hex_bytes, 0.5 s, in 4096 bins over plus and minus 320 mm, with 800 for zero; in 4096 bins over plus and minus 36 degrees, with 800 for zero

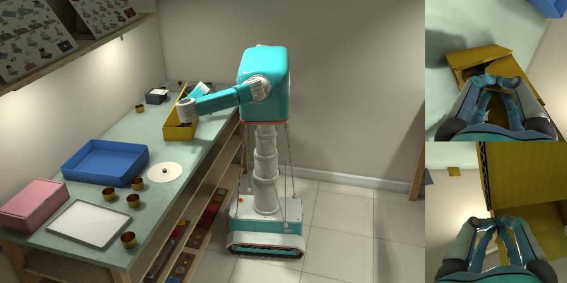R -207 948 2033, -100 3 -8, 4 -75 -66, 3, tips 0 -7 121, 8 0 122, 0 9 123, -8 0 123. L -247 928 1814, -61 77 21, -67 -35 -65, 2, tips 0 7 122, 7 0 122, 0 -9 123, -9 0 123. Base. Camera 1084, -4 52 85, 100 8 0

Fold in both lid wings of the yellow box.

7FF7E17F377182478AFFF8007FF8068008008008007FF7F98008008008207FE8077D87B18A7FFF800800800800800800800800800800800800800800800
